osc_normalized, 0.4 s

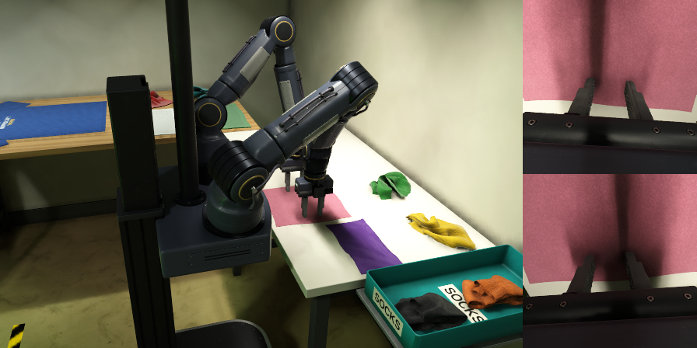R 359 47 816, 0 0 -100, 100 -3 0, 40. L 365 227 815, 0 0 -100, -100 3 0, 40. Base. Camera -147 -1109 1568, 25 86 -44, 96 -28 1

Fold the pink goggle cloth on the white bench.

[-0.001, -0.004, -0.023, 0.000, 0.000, 0.000, 0.45, 0.000, -0.001, -0.018, 0.003, -0.002, 0.001, 0.46, 0.000, 0.000, 0.000]
